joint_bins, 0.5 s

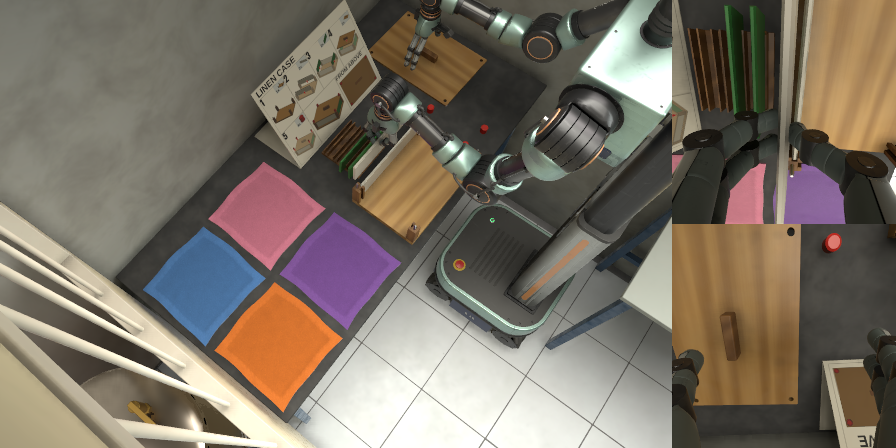R joints 34 -13 62 -11 -96 -84, 585 -124 963, 0 0 -100, 0 100 0, 126, tips 0 -75 146, 12 74 147, -12 74 147. L joints 13 -1 100 -1 -110 -1, 492 232 996, 6 0 -100, -100 1 -6, 2, tips 0 10 145, 12 -9 146, -12 -9 147. Torso joints 889. Base. Camera 62 920 2368, 25 -28 -93, -79 -62 -2

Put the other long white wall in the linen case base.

128 128 127 128 128 128 255 128 128 128 128 128 128 128 128 128 75 121 186 121 123 123 0 128 128 128 128 128 128 128 128 128 128 128 128 128
